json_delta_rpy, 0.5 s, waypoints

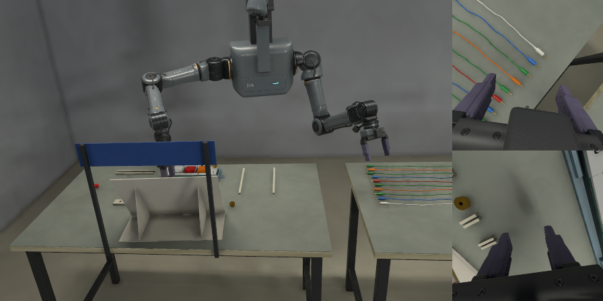R 413 -507 89, 0 1 -100, -91 42 1, 50. L 553 435 187, 39 15 -91, 34 -94 0, 94. Base. Camera 2116 -220 958, -91 0 -40, 3 100 -7

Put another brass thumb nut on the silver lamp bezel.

{"right": {"position": {"x": 74.1, "y": -98.3, "z": -15.8}, "rotation": {"roll": -0.4, "pitch": -0.4, "yaw": 30.0}}, "left": {"position": {"x": -0.1, "y": 0.1, "z": 0.0}}, "base": {"forward": -0.1, "left": 0.1, "turn_left": 0.0}}
